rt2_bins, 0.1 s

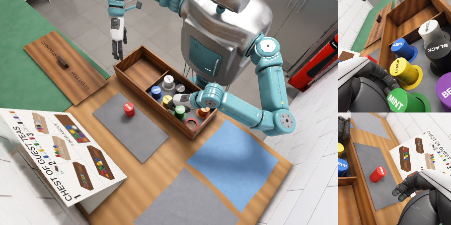R 488 -231 202, 0 0 -100, 82 57 0, 79, tips 15 -1 124, 22 94 125, 4 94 125. L 479 112 76, 0 0 -100, -42 91 0, 40, tips 14 -18 124, 21 -72 125, 4 -73 125. Base. Camera 818 319 844, -34 -27 -90, -67 74 3

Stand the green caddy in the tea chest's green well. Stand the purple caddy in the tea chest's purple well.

0 128 128 128 128 128 128 44 128 128 128 128 128 128 128 128 128 128 128 127 128 128 128 189 128 128 128 128 128 128 128 128 128 128 128 128
